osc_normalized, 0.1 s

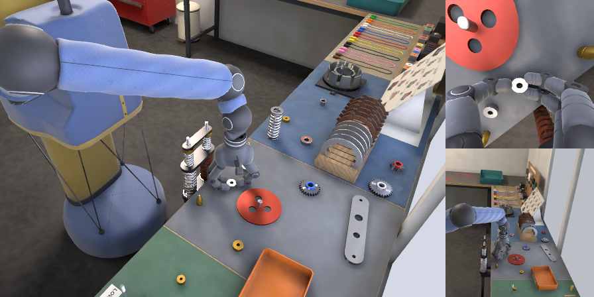R 765 -68 3, -1 0 -100, -78 -63 0, 19, tips 0 -25 159, 15 17 160, -15 17 160. Base. Camera 1089 -664 782, -38 63 -68, 84 54 3

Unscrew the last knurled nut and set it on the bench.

[0.000, -0.005, -0.004, 0.000, 0.000, 0.000, 0.95, 0.000, -0.006, 0.001, 0.000, 0.000, 0.000, 0.000, 0.006, 0.003, 0.000, 0.000, 0.000]
